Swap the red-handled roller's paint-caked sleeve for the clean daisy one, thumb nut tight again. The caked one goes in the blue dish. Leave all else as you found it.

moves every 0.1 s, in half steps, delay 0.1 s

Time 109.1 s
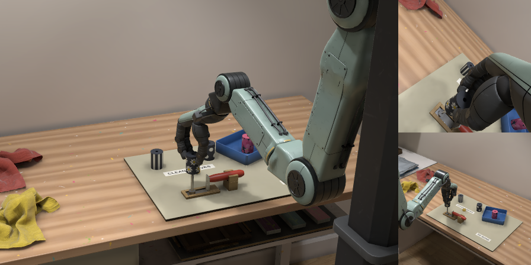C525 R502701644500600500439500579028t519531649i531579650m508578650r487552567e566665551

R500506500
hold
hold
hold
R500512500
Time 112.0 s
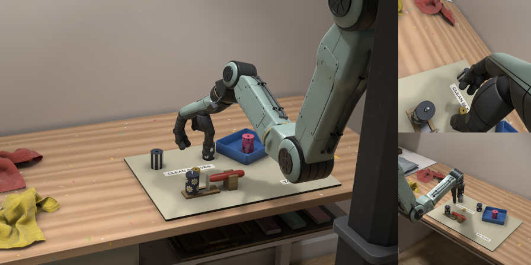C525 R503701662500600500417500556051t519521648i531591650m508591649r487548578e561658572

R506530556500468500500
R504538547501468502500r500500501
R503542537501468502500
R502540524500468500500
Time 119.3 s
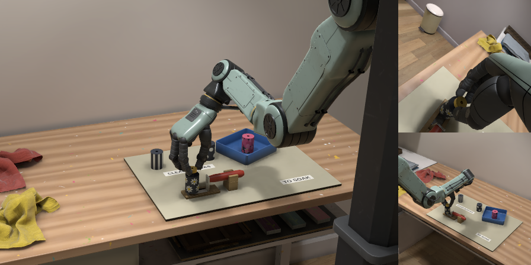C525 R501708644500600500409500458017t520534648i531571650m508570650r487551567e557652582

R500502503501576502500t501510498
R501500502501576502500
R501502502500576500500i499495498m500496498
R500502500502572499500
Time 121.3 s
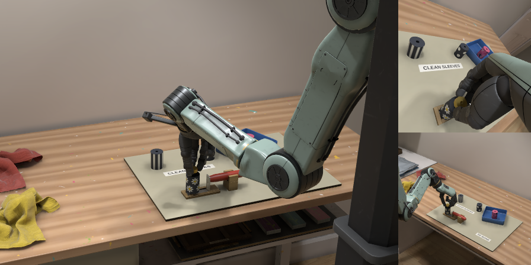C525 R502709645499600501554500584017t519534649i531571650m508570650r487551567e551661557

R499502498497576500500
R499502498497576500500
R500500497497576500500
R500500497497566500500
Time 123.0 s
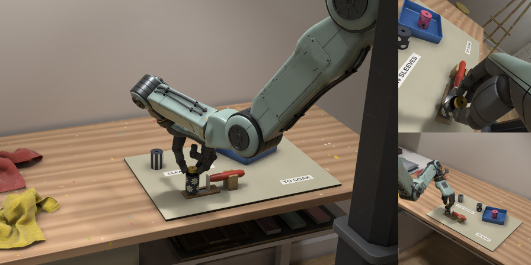C525 R502709645500600500596500529021t519532649i531573650m508572650r487551567e536650571

R500500500500436500500i500505500
R500500500500428500500t500498500i500504500r500499501
R502500499501426502500t500501500i500503500m500504500r500498506
R502500499501426502500t500503500r500499507
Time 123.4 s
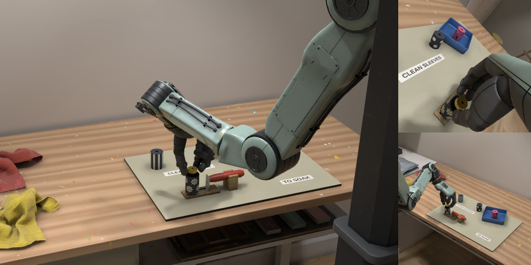C525 R502709645500600499563501578029t519530649i531579650m508578650r487550571e547658561

R501500502501424502500r500499507
R501500502501426502500t500502500r500499506
R502502499501428502500r500499505
R502502499501430502500
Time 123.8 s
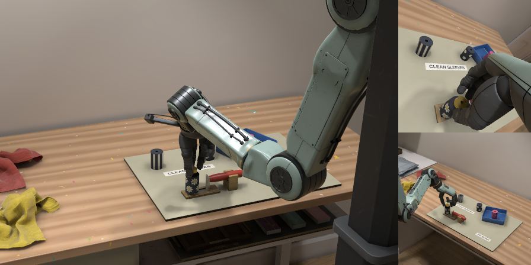C525 R502709645500600499518500598028t520532649i531579650m508580650r487549578e559663552

R500500500501434502500
R500500500501438502500
R500502500500440503500
R500500500498440501500
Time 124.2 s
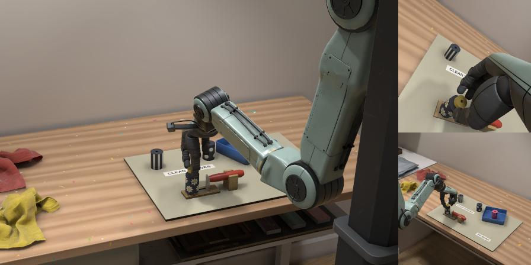C525 R502709645500600500469500595028t520532649i531579650m508580650r487549579e565665548

R500500500500442500500
R501500502501442502500
R501502502498442501500
R500500500498442501500
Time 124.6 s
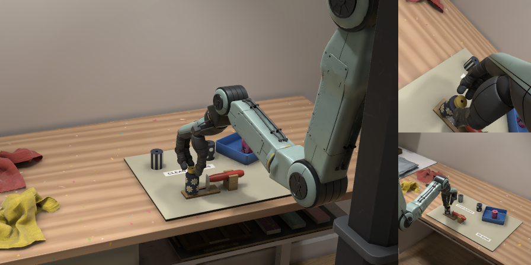C525 R502709645500600500431500573028t520532649i531579650m508580650r487549579e566665551

R500500500498440501500
R500500500500436500500
R501500502500432500500
R500500500499430498500
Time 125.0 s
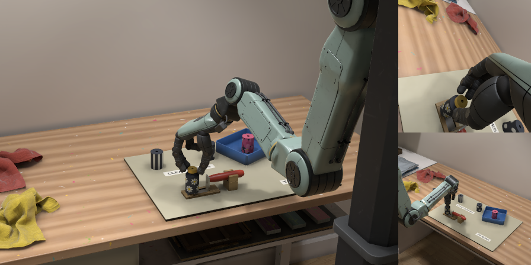C525 R502709645500600501405500532028t520532649i531579650m508580650r487549579e565662560

R500500500497428500500
R501500502497426500500
R501500502500426500500
R500500500500426500500
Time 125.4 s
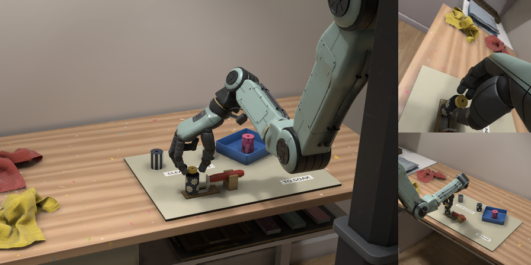C525 R502709645499600501403500477028t520532649i531579650m508580650r487549579e560656576

R500500500499424498500
R500498500499424498500
R500498500499426498500
R500500500499426498500
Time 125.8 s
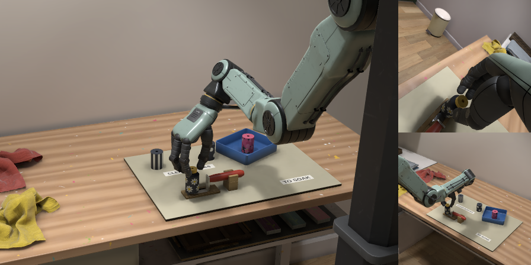C525 R502709645499600500436499423028t520532649i531579650m508580650r487549579e552645591

R500498500500424497500
R500498500500426497500
R497498500500426497500
R499500498502430499500
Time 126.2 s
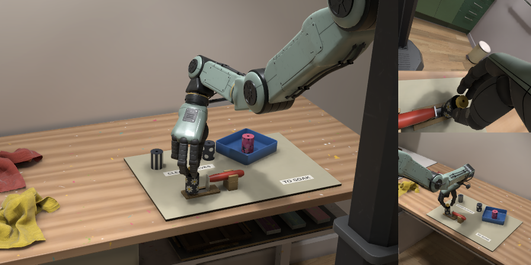C525 R502709645499600500481500402028t520532649i531579650m508580650r487549579e541631602

R500500500500446500500
R500502500499466498500
R500500500502484499500
R500500500502494499500
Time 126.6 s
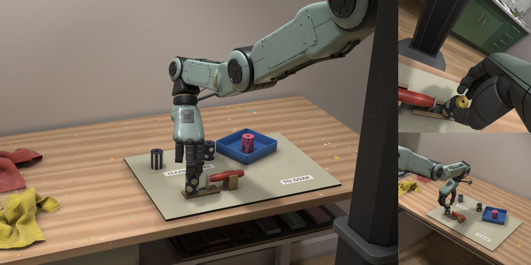C525 R502709645499600500510500400028t520532649i531579650m508580650r487549579e535625604

hold
hold
Rt500503500i500497500m500498500
R500500500500502500500t500506500i500494500m500495500
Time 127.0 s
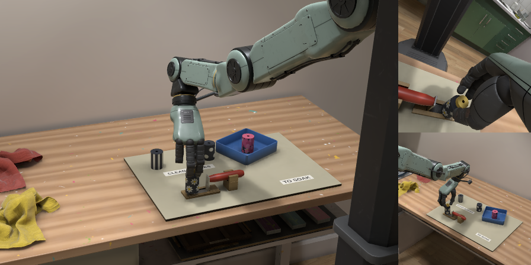C525 R502709645500600500511500401027t520533649i531579650m508579650r487549579e534624605

Ri500494500m500495500
Rt500505500i499494500m500495500
R502500499500502500500t500501500i499498500m500499500
R502500499500508500500t500505499i499497499m500498499
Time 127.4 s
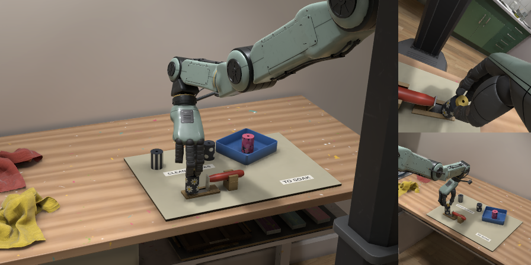C525 R502709645500600500509500400019t519536649i531573651m508575650r487549579e535625604

R500500500500524500500t501509497i499496498m500497498r500500497
R500500500500544500500t501511497m500496498
R500500500500560500500t501511497i500494498m500495498r500500496
R501500502500570500500r500500497
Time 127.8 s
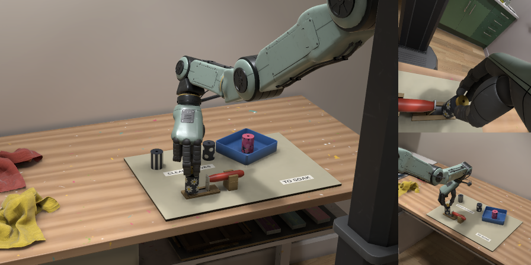C525 R502709645500600500479500402017t519538649i531573650m508575650r487549576e541632601

R500500500501574502500r500500497
R502500499500576503500r500500497
R502500499498576501500r500501497
R500500500500574500500
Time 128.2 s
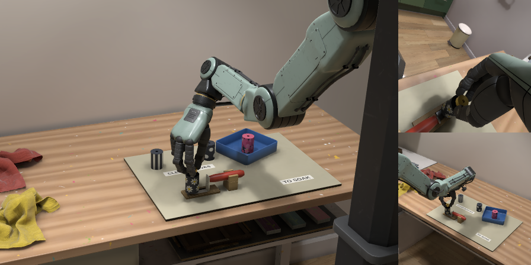C525 R502709645500600500429500429017t519537649i532573650m508575650r487549572e552645591

R500500500501574502500t502510498r500501497
R499500498501574502500
R502500499501574502500r500501497
R500500500501574502500
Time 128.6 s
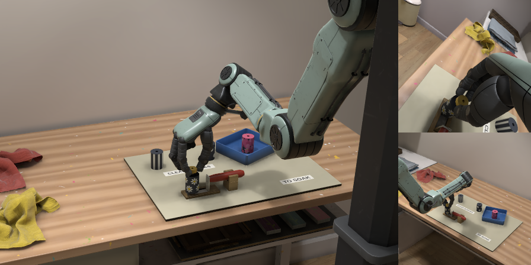C525 R502709645500600500402500478017t520537649i532573650m508575650r487550569e560656576

R500500500500576500500
R499500498500574500500
R499500498503570500500
R500500500503568500500
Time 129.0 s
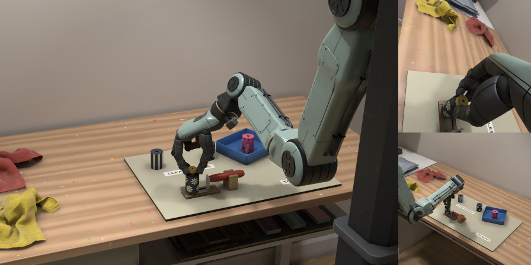C525 R502709645500600500406500533017t520537649i532573650m508575650r487551568e565662560

R500500500502566499500
R500500500502564499500
R500500500500562500500
R500500500500560500500
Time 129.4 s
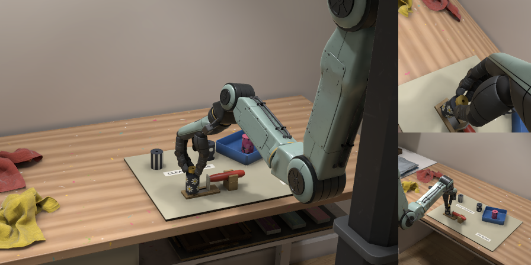C525 R502709644499600499437500578017t520537649i532573650m508575650r487551568e566665551

R498500501502558499500
R498500501502558499500
R500500500502558499500
R500500500502558499500
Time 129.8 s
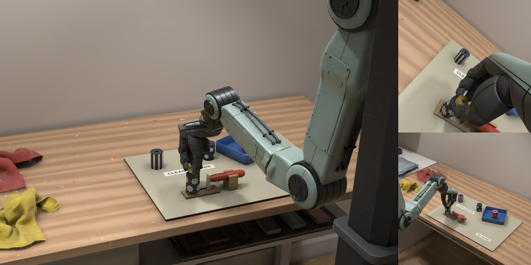C525 R502709645500600500472500596017t520537649i532573650m508574650r487551568e565665548

R500500500500560500500
R500500500500564500500
R498500501500568500500
R500500500499572498500
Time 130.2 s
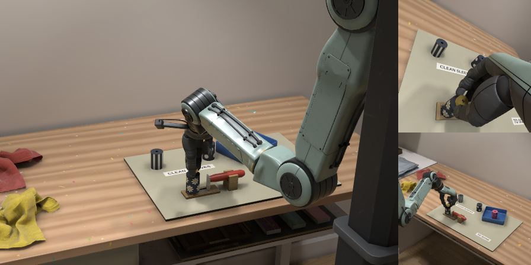C525 R502709645499600500520500598017t520537649i532573650m508574650r487551568e559664551

R500500500499574498500
R498500501499574498500
R500500500499574498500
R500500500499574498500
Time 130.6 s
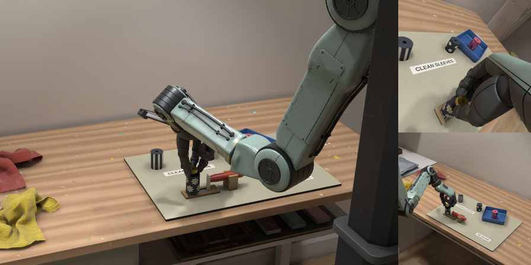C525 R502709644499600500569500572017t520537649i532573650m508574650r487551568e547658560

R500500500500574500500
R500500500498574501500
R501500502497560500500
R501500502497542500500
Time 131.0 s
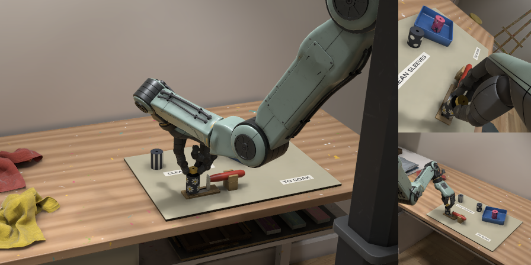C525 R502709645500600501596500528017t520537649i532573650m508574650r487551568e536650572

R500498500499524498500
hold
hold
Rt501510497i498496499m500497499r500501500
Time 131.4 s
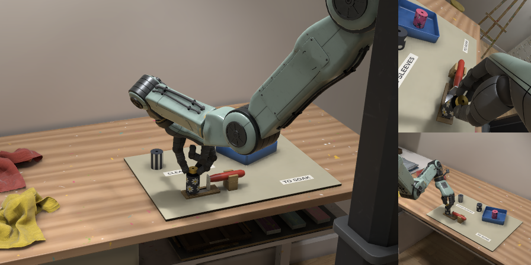C525 R502709645500600500598500517017t520537649i532573650m508574650r487551568e533647574

R500500500t500504499i499498500m500498500
R500500500498498501500t500499500i501500500m500500499r500499500
R500500500498492501500i501500500m500501500r500499500
R502500499500476500500t500499500i500501500
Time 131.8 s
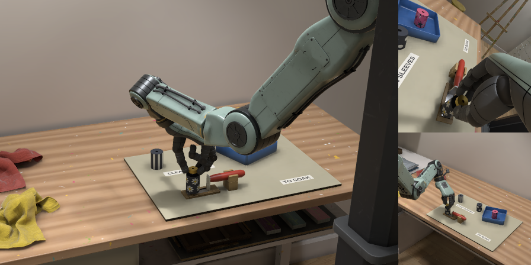C525 R502709645500600500598500520020t520536649i532574650m508575650r487551568e534648574

R502500499500460500500m500501500
R500500500500444500500t500498500i500502500m500502500
R500500500501430502500t500495500i500505500m500505500r500500502
R502500499501426502500t500497500r500499506
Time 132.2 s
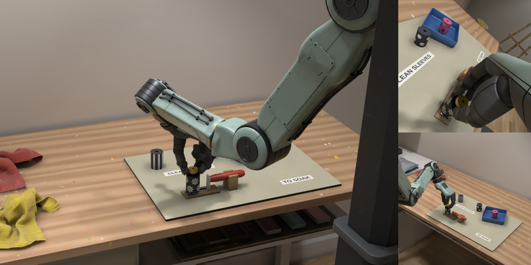C525 R502709645500600499577501563027t520532649i532578651m508579650r487550569e542655565

R502500499503426500500i499503500r500497507
R500500500503426500500m500500499r500498508
R500502500500424500500m500499500r500500506
R501502502501426502500t500501499
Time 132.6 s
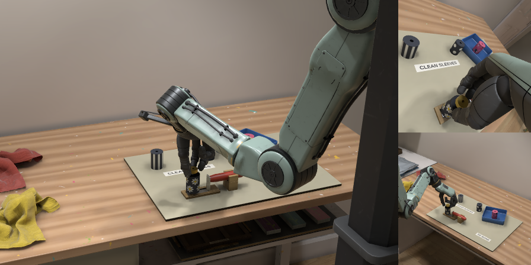C525 R502709645501600499538500593029t520532649i531579651m508580649r487548578e554662554

R501500502501428502500r500500502
R502500499501432502500
R500500500500436503500
R500500500500440503500
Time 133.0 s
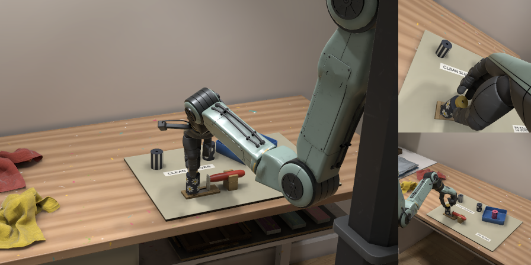C525 R502709644500600500486500599027t520533648i531579651m508579650r487548580e563665549

R500500500501442502500
R500502500500442500500
R501502502498442501500
R501500502498442501500
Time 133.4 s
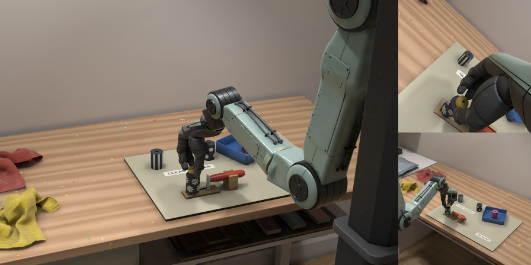C525 R502709645500600500440500580027t520533648i531579651m508579650r487548580e566665549

R500500500500442500500
R500500500500440500500
R500500500498438501500
R501500502498434501500
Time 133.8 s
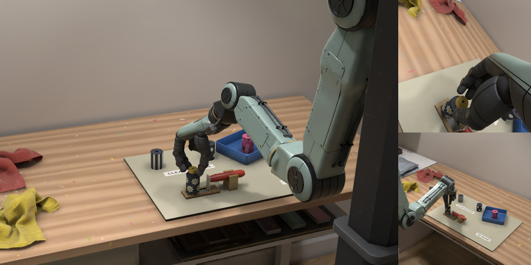C525 R502709644500600501410500544027t520533648i531579651m508579650r487548580e566664556

R501500502500432500500
R501500502500430500500
R500500500497426500500
R500500500497424500500
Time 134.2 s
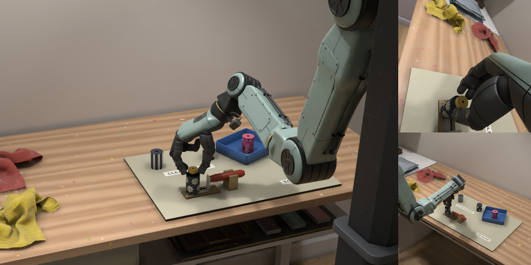C525 R502709645500600501400500498027t520533648i531579651m508579650r487548580e562659570

R500500500499426498500
R500500500499426498500
R500498500499424498500
R500498500499424498500
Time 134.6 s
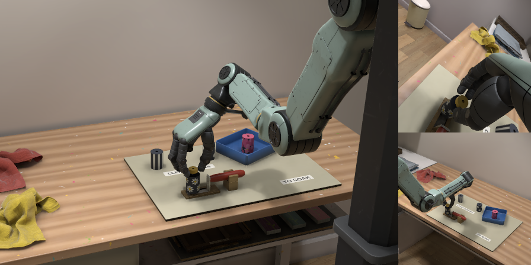C525 R502709645499600500417500444027t520533648i531579651m508579650r487548580e556650586

R500500500499426498500
R500500500499426498500
R500498500502426499500
R498498501502426499500
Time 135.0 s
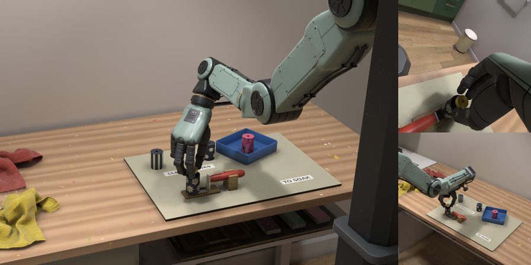C525 R502709645499600500460500408027t520533648i531579651m508579650r487548580e546637598

R499498498500426497500
R499498498500436497500
R500500500502454499500
R501500502500476500500
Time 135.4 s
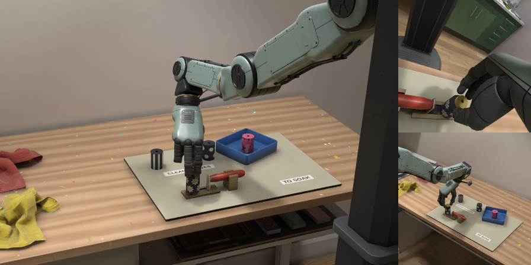C525 R502709645499600500506500400027t520533648i531579651m508579650r487548580e536626604

R500498500499492498500
hold
R500500500502500499500
hold
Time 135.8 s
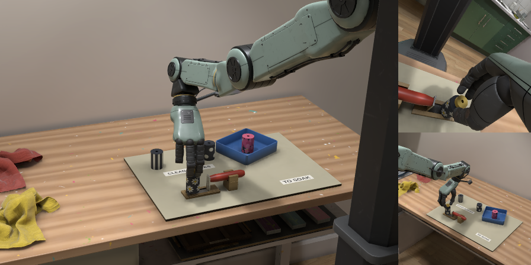C525 R502709645500600500510500401027t520533648i531579651m508579650r487548580e534624605

hold
Rt499499500i500498499
Rt499502500i500494499m500496500
Rt500504501i500494500m500495500
Rm500495500
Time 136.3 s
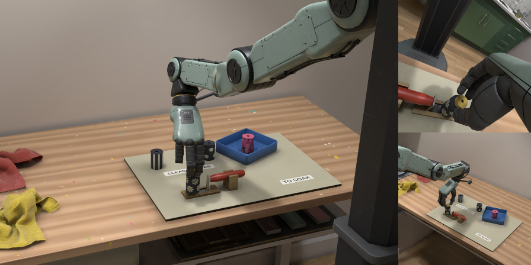C525 R502709645500600500510500401024t519533648i531575650m508577650r487548580e534624605

Rt500504500i499500500m500495500
R502502499500502500500t500499500m500495500
R500502500500508500500t500503499i500497499m500499499
R500500500500526500500t501508498i500495499m500499498r500500499
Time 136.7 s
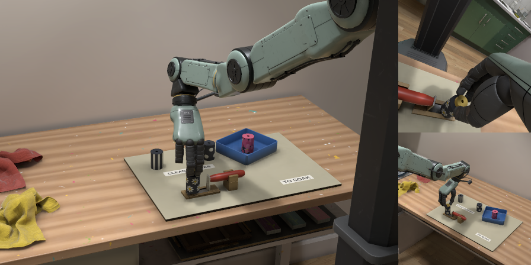C525 R502709644500600500509500400020t519534649i530575650m508573651r487548580e535625604

R500500500500544500500t501512497i500494499m500497498r500500496
R500502500500560500500t501510498i499495499
R501500502500570503500t501510498r500500496
R502500499500574503500r500500497
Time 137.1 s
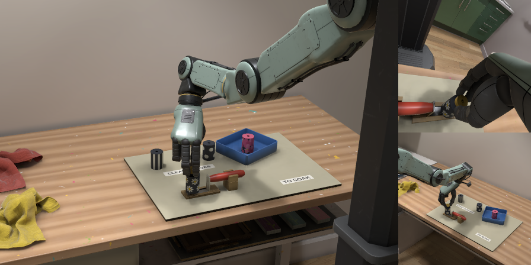C525 R502709645501600500472500404018t519537649i531574650m508573650r487548576e544635599

R502502499500574500500i499494498r500500497
R500502500500574500500r500501497
R500502500501574502500r500501497
R502500499501576502500
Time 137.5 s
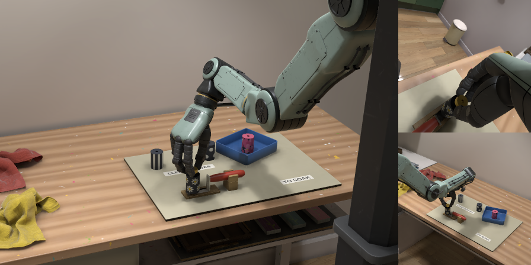C525 R502709645500600500425500434017t519537649i531573650m508573650r487549572e554648588

R500500497501576502500t502510498r500501497
R500502500500574500500
R500502500500574500500
R500502500501574502500r500502499
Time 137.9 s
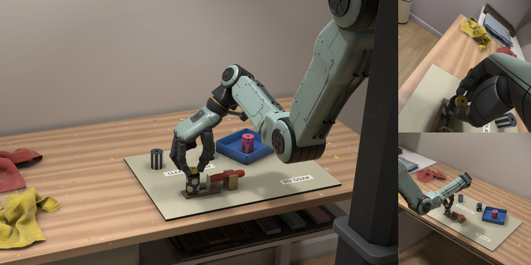C525 R502709645501600500401501485017t519537649i531573650m508573650r487550568e561658572

R499502498501574502500
R499500498501572502500
R500502500502570499500
R500502500502566499500
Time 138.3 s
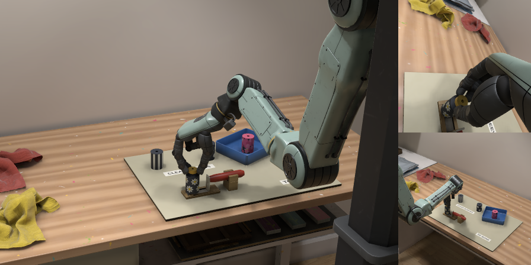C525 R502709644499600499408500540017t519537649i531573650m508573650r487552568e565663557

R500502500502564499500
R500502500502562499500
R500502500502560499500
R500500500502558499500
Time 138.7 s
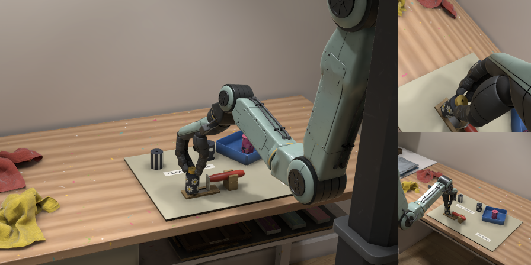C525 R502709644500600499437500578017t519537649i531574650m508573650r487552568e566665549

R498500501502556499500
R497502500502558499500
R499502498500558500500
R500500500500560500500
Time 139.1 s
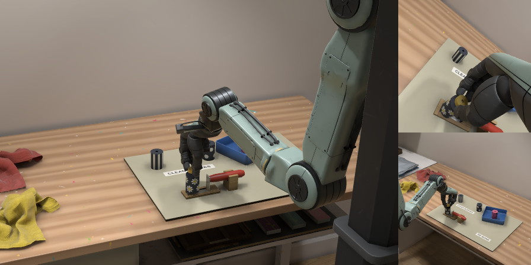C525 R502709645500600500477500597017t519537649i531574650m508573650r487552568e564665548

R500500500500564500500t503510497
R498502501502568499500
R498502501499572498500
R498500501499574498500
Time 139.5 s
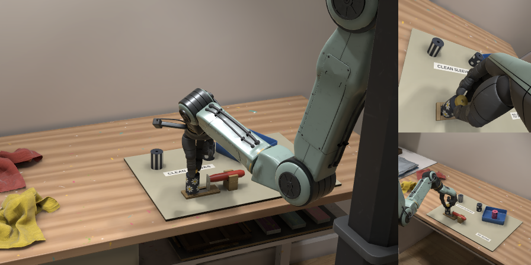C525 R502709645499600501526500597017t520537649i531574650m508573650r487552568e556663553

R498500501499574498500
R499500498499574498500
R500500500499574498500
R500500500497576500500
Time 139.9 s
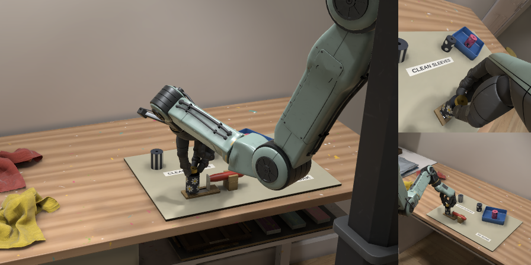C525 R502709645499600501574500567017t521537649i531574650m508573650r487552568e544657563

R498500501497574500500
R498500501497560500500
R500500500497542500500
R502500499497524500500t501509498i499493498
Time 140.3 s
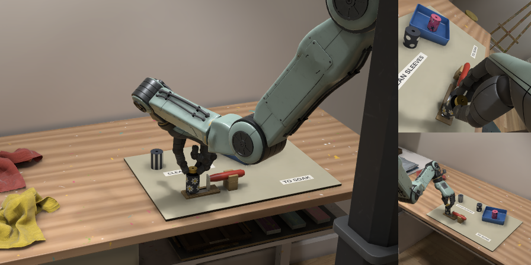C525 R502709645500600501597500524017t521537649i531574650m508573649r487552568e534649573

hold
hold
Rt500509498m500498499
Rt500504499i499497499m500499500
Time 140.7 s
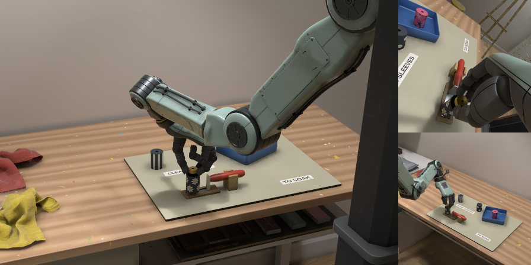C525 R502709644500600500598500518018t520536649i531573650m508573649r487552568e534648574

R500500500500498500500t501500500i500501500m500501500
R500500500500494500500t500499500
R500500500500478500500i500501500m500501500
R500500500500458500500t500499500i500501500m500501500
R500502500500442500500t500498500i500502500m500502500
